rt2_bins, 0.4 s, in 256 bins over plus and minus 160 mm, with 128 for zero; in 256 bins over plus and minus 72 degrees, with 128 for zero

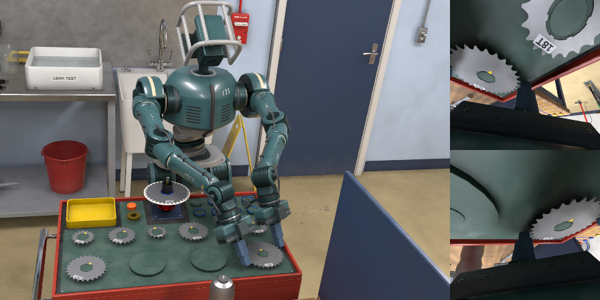R 750 -100 982, 54 23 -81, -38 93 1, 0. L 694 37 981, 44 17 -88, -37 93 -1, 0. Base. Camera 1793 -668 1898, -82 37 -43, 37 93 9

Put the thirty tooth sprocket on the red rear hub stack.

0 126 133 128 128 127 128 254 130 124 128 128 128 128 254 128 128 128
